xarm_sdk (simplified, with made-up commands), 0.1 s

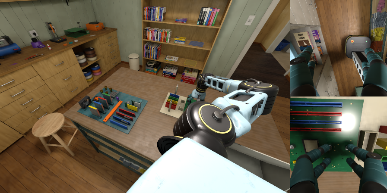R 116 -710 65, 0 0 -100, 98 21 0, 37, tips 19 -27 131, 19 27 131, -19 27 131, -19 -27 131. L 299 357 232, 0 0 -100, 0 -100 0, 112, tips 19 66 131, 19 -66 131, -19 -66 131, -19 66 131. Base. Head -55 44. Camera 98 -68 661, 41 -59 -70, -82 -57 0
right.set_servo_cartesian([115.8, -710.4, 64.9, -180.0, 0.0, 101.9])
right.set_gripper_position(284)
right.move_thumb(18.6, -26.9, 130.9)
right.move_index(18.6, 26.6, 131.3)
right.move_middle(-18.6, 26.6, 131.3)
right.move_ring(-18.6, -26.7, 131.3)
left.set_servo_cartesian([299.1, 356.8, 231.9, -179.9, -0.2, 0.0])
left.set_gripper_position(850)
left.move_thumb(18.6, 66.1, 131.0)
left.move_index(18.6, -66.1, 131.0)
left.move_middle(-18.6, -66.1, 131.0)
left.move_ring(-18.6, 66.1, 131.0)
base.move(0.0, 0.0, 0.0)
head.move(-54.9, 44.0)

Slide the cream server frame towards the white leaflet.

right.set_servo_cartesian([116.9, -710.4, 64.7, -179.9, 0.1, 101.9])
right.set_gripper_position(288)
right.move_thumb(18.6, -27.3, 131.0)
right.move_index(18.6, 27.0, 131.3)
right.move_middle(-18.6, 27.0, 131.3)
right.move_ring(-18.6, -27.0, 131.3)
left.set_servo_cartesian([299.1, 356.7, 232.1, -180.0, -0.2, 0.0])
base.move(0.0, -0.1, 0.0)
